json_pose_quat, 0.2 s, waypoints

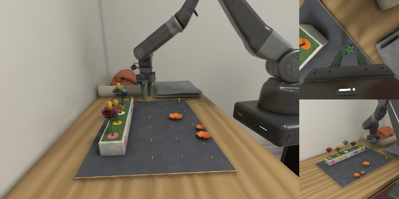R 568 -288 51, 0 0 -100, -69 -73 0, 43. Camera 673 522 309, -14 -94 -33, -99 16 -3
{"arm": {"position": [0.568, -0.288, 0.051], "rotation": [0.002, 0.929, -0.370, -0.001], "gripper": 0.043}}

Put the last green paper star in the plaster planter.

{"arm": {"position": [0.566, -0.289, 0.039], "rotation": [0.000, 0.930, -0.368, -0.002]}}
